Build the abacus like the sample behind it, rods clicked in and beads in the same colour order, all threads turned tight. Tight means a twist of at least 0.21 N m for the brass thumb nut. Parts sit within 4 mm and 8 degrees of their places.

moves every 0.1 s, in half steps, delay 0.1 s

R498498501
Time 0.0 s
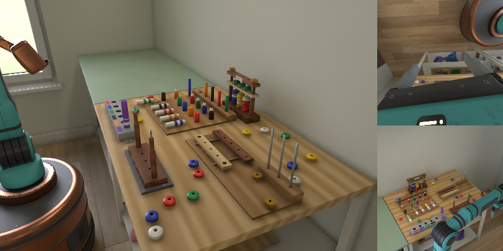C527 R387563379500600500444500583110

B500497500
B500491500
B499481500
B499471500
B498461500
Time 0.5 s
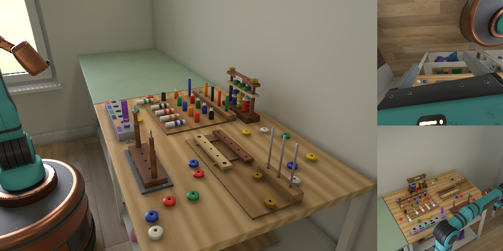C527 R390563375500600500444500583110

B498453500
B498446500
B498440500
B497435500
B497432500
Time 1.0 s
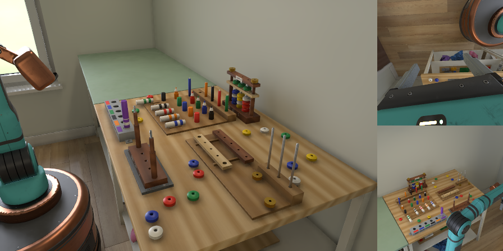C527 R404563351500600500444500583110

B497429500
B497428500
B497429500
B498431500
B498434500
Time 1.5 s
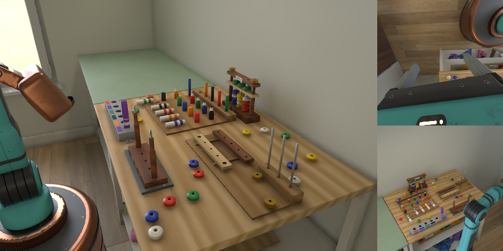C527 R423563320500600500444500583110

B498438500
B497444500
B498452500
B498460500
B499468500
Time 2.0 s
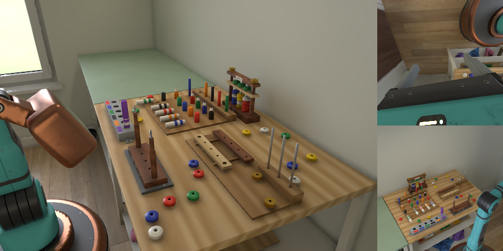C527 R439563295500600500444500583110

B499477500
B499487500
hold
hold
hold
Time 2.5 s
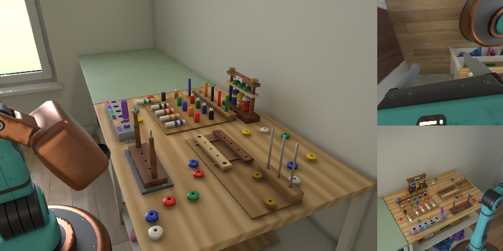C527 R443563288500600500444500583110

hold
hold
hold
hold
R506498511500498500460
R518498526500498500460
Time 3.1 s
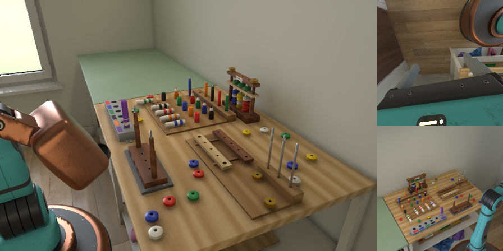C527 R443563288500600500444500583110

R541498549500494500460
R560496572500490500460
R580496593500484500460
R591496608502482499479
R596496615501482497500
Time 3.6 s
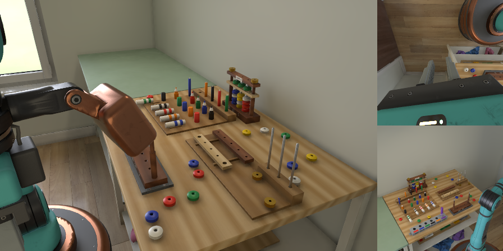C527 R456563302499600500438500579028

R599496618501482497500
R599496618501482497500
R599496618502482499500
R599498618502482499500
R599496618502480499500
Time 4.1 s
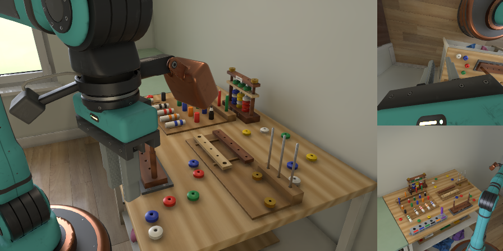C527 R478562328499600500428500569028

R601496617501480497500
R601496617501482497500
R601498617501482497500
R599496618502482499500
R599496618502480499500
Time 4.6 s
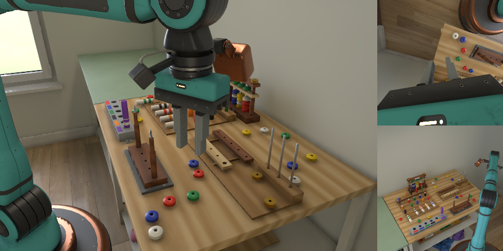C527 R501562354499600500419500558028

R601496617502482499500
R601496617501482497500
R601498617501482497500
R599496618501480497500
R601496617502480499500
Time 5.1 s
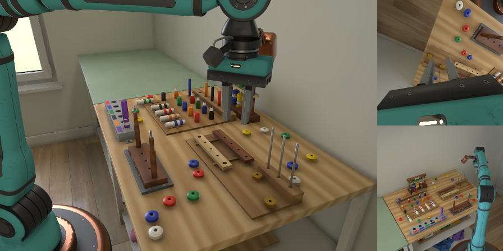C527 R524562381499600499411500546028

R601500617502482499500
R601506617502482499500
R592518610501484497500
R581532597501484497500
R559548570502488499500
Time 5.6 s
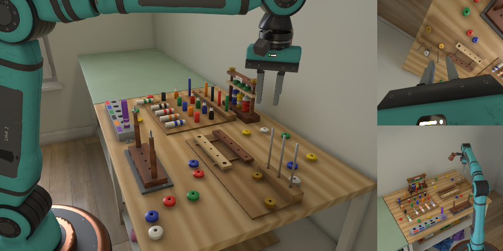C527 R546564406500600500406500533028

R537556544
R516548520
R505532507
R498514501
R498502501499500498500
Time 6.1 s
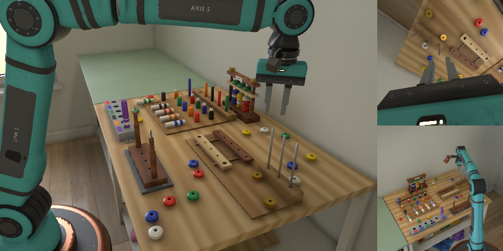C527 R552575414499600500404499529028

R498498501
hold
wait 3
R496494499
R494494500
hold
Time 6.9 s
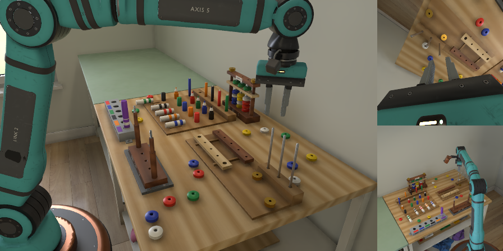C527 R553575414500600500404500529028

hold
hold
R499518496
R502540493
R502564493
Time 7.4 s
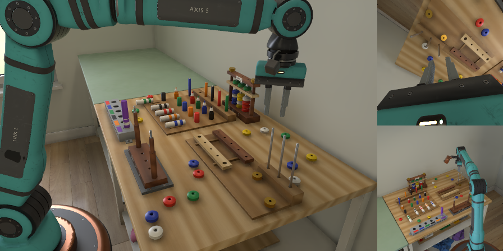C527 R552576414500600500404500529028

R501572497
R498566501
R496554501
R496534501
R496518501
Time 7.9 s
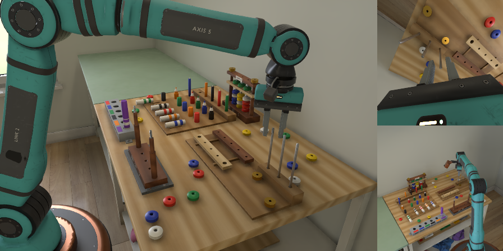C527 R553591413500600500404500529028

hold
R498500501
R498498501500500500472
hold
hold
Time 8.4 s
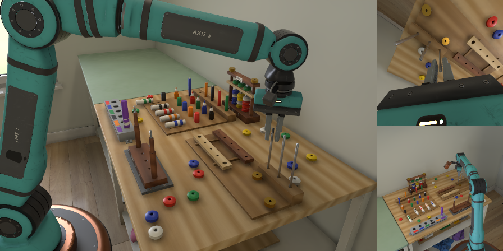C527 R553593413500600500404500529006

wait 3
R498482501
R496464499
R492436501
R482418504500504500500
R452414513500512500500
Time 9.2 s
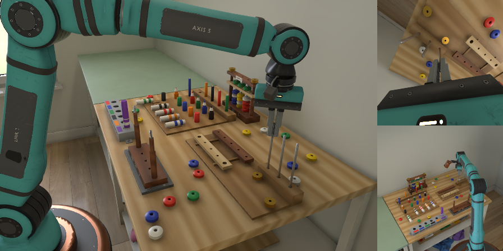C527 R553588413500600500404500529005

R421426522500522500500
R391450528500528500500
R379468530500532500500
R373484532500534500500
R372492533500534500500
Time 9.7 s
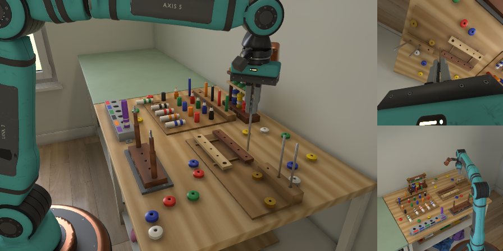C527 R535574418500600500410500544005

R370498533500534500500
R370498533500534500500
R372498533500536500500
R372498533501536502500
R372500533501534502500
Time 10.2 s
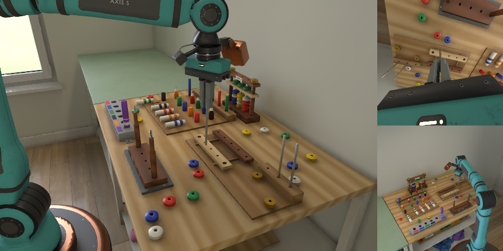C527 R507574425500600500425501567005

R372500535500534500500
R372498533500534500500
R372498533502534499500
R375506531502534499500
R384518531500532500500
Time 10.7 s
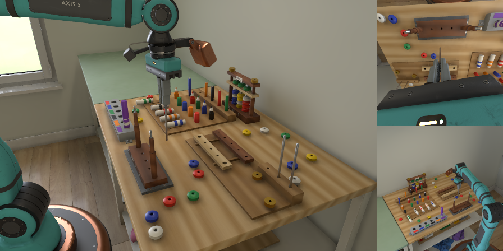C527 R478574432500600500446500584005

R411538523501524502500
R443550514501514502500
R474546505
R490530501500502500500
R496514499
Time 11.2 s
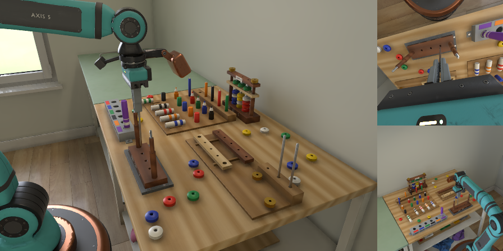C527 R460582437500600500461500592005

hold
hold
R499500498
hold
hold
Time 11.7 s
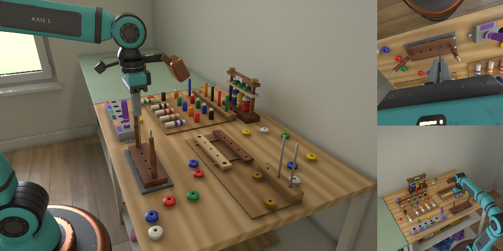C527 R460585437500600500462500592005

R498498501
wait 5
R499498498
hold
R499500498
hold
hold
hold
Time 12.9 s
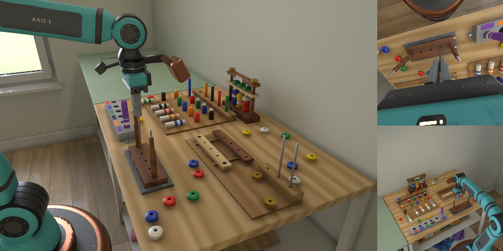C527 R460585437500600500462500592005

hold
R499500498
R499504498
R500508500
R500510500
R500510500
R499510498
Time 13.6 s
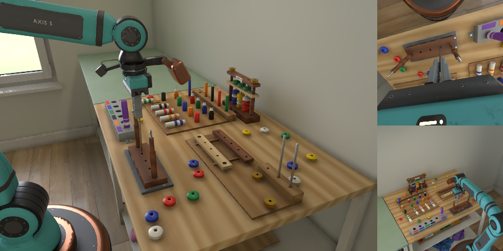C527 R460587437500600500462500592005

R497510499
R497510499
R497510499
R499510498
R497510499
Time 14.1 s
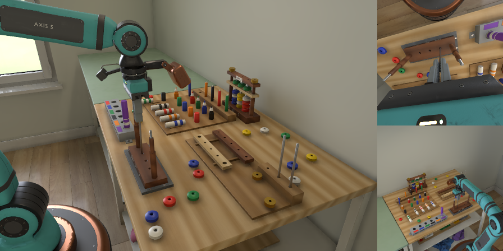C527 R460590437500600500462500592005

R498510501
R498510501
R500510500
R499510498
R499510498
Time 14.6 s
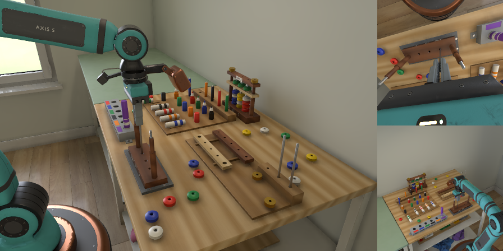C527 R460592437500600500462500592005

R497510499
R497512499
R500498500
R500496500
hold
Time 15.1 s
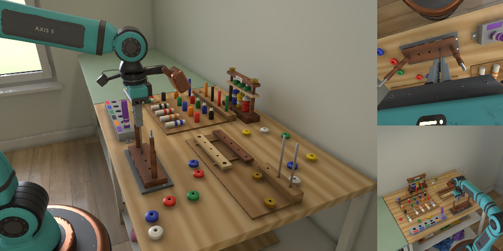C527 R460593437500600500462500592005

hold
hold
hold
R497500499
R497502499
R497506499
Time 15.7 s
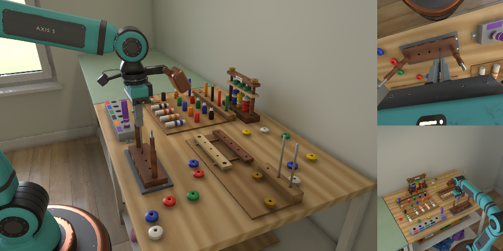C527 R460593437500600500462500592005

R497508499
hold
hold
R500498500500500500500
hold
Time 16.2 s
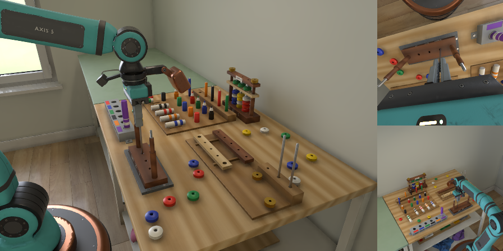C527 R460593437500600500462500592005

hold
hold
R497498499500500500519
hold
hold
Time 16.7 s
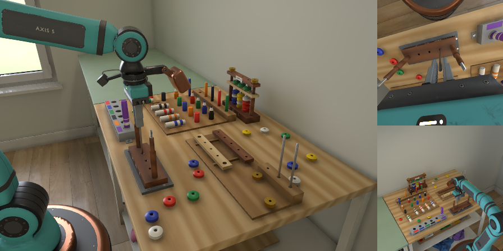C527 R460593437500600500462500592023

hold
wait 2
R497490499
R499478498
R500448500
R506422498500502500500
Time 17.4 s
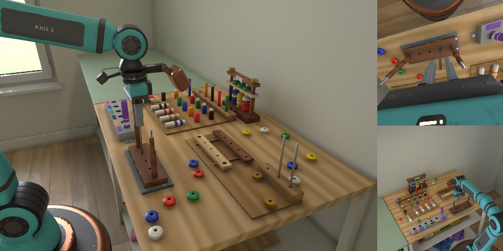C527 R460591437500600500462500592024

R528412490500508500500
R558420477500516500500
R588442467500524500500
R607462460500528500504
R616480457500530500500
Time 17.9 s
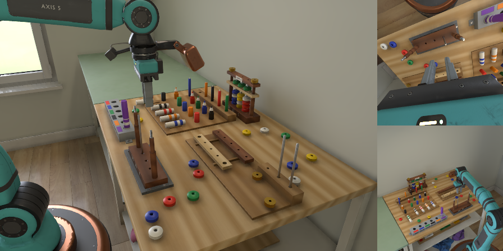C527 R471575433500600500472500596024

R618490456500530500500
R618494456500530500500
R618496456500530500500
R618498456497530499500
R618500456497530499500
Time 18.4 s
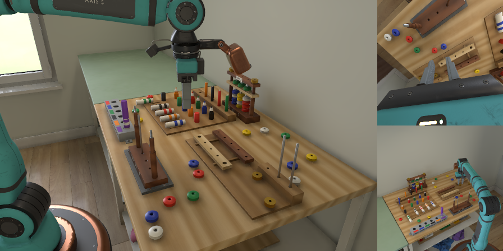C527 R499573423499600501495499600028

R618500456497530499500
R618500456499530498500
R618500456499530498500
R617498459499530498500
R617498459500530500500
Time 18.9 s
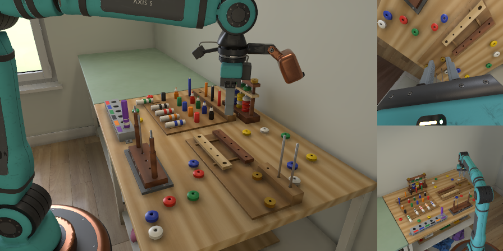C527 R526573413500600500519500598028

R617500459500530500500
R614506457500530500500
R607516460499528498500
R581532471499522498500
R553542481499514498500
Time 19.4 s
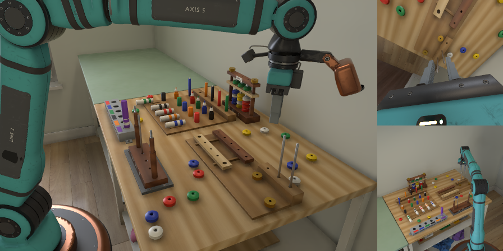C527 R552575404500600501541500591028

R525540491
R508528497
R500514500
hold
hold
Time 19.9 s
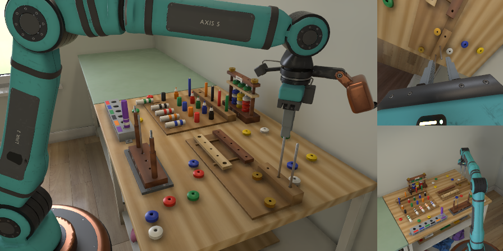C527 R557583402500600500545500589028

R496498501500502500500
hold
hold
R497508499
R497522499
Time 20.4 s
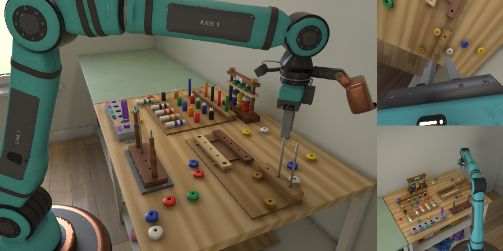C527 R557583402500600500546500589028

R497538499
R496542501
R496538501
R496530501
R498518501
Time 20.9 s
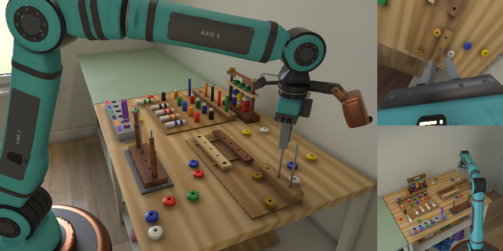C527 R557591402500600500546500589028

R497510499
hold
hold
hold
R498496501500500500472
hold
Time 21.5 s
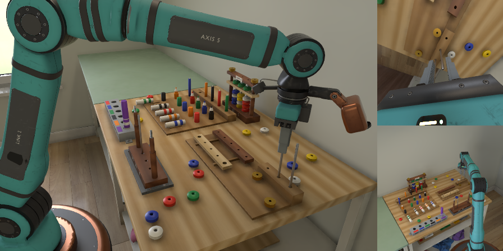C527 R557594402500600500546500589028

hold
hold
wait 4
R497496503
hold
hold
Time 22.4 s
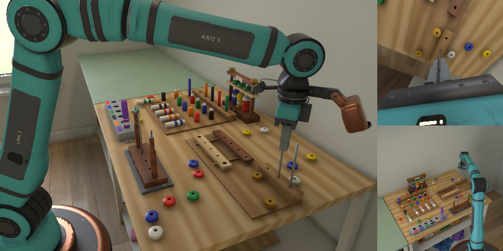C527 R557594402500600501546500589005

hold
R496484499
R496466499
R492436501500498500500
R482416504500496500500
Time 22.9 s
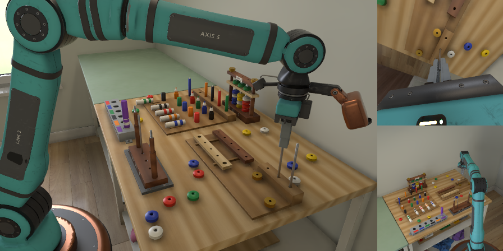C527 R557590402500600500546500589005

R453412512500488500500
R421426522500480500500
R392448530500472500500
R378468533500468500500
R374484534500466500500
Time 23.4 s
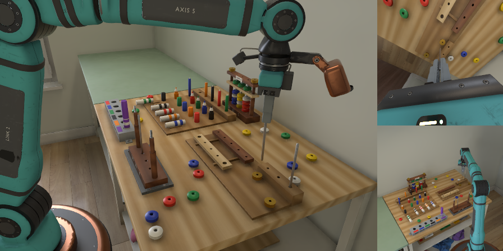C527 R543575406500600500533500594005

R372494535500466500500
R372496535500466500500
R370498533500466500500
R372498533500466500500
R370498535500466500500
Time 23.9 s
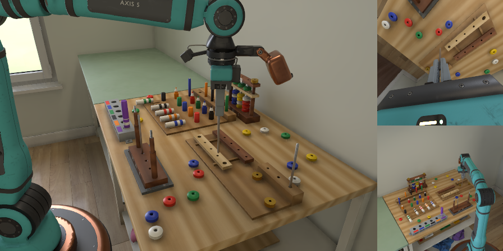C527 R514574414500600500507500600005

R372498535501466502500
R372498535501466502500
R372498535501466502500
R372498533500466500500
R373506532502468499500
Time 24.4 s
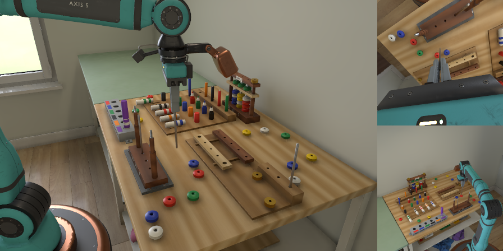C527 R486575421500600500479500598005

R384518531502470499500
R411538523501478502500
R444550516501486502500
R475546507
R490530501
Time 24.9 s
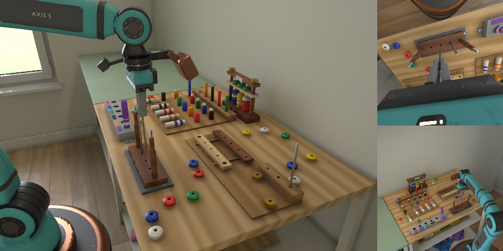C527 R465582427500600500462500592005

R496514499
R497506499
hold
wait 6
R499500498
hold
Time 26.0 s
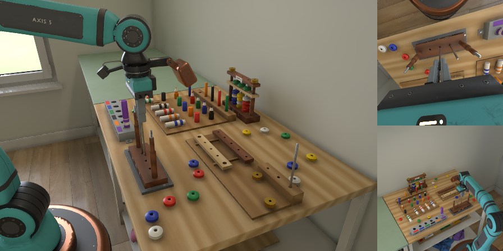C527 R464585427500600500462500592005

hold
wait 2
R499500496
R499504496
R499508496
R497510499
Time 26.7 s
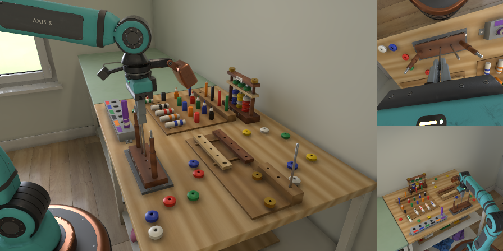C527 R465586426500600500462500592005

R497512499
R497512499
R499510498
R499510498
R498510501
